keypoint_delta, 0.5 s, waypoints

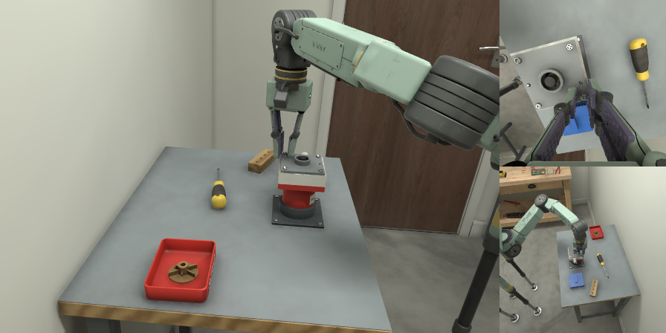R 89 334 801, 0 100 0, -95 0 31, 15. Base. Camera 473, 2 43 90, 100 -4 0

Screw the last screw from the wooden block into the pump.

R500500500492501502507501498 B500500500
